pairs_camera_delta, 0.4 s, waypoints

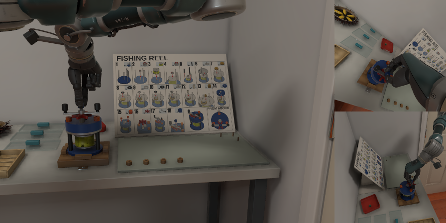R -229 -26 843, -1 97 25, -11 -25 96, 9, tips 14 34 124, 24 58 125, 7 58 126, -10 42 58, -22 41 52. Base. Camera 361, 1 -97 -26

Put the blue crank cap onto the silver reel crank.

position x=+0 y=+2 z=+2 grip=-9 thumb thumb_x=+1 thumb_y=+7 thumb_z=-2 index index_x=-1 index_y=-3 index_z=-1 middle middle_x=-1 middle_y=-4 middle_z=-2 ring ring_x=+0 ring_y=+0 ring_z=+0 little little_x=+0 little_y=+0 little_z=+0 | base forward=+0 left=+0 turn_left=+0.0
